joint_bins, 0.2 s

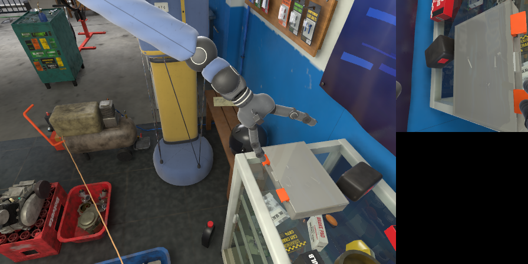R joints 106 11 -122 84 -16 6 -86, 950 256 160, 33 67 -67, -4 -70 -72, 152, tips 0 -92 177, 15 90 178, -15 90 178. Torso joints 864. Camera 1396 -84 655, -72 12 -68, 17 98 -1

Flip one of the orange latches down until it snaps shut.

124 128 127 128 130 126 125 255 128 128 128 128 128 128 128 128 128 128
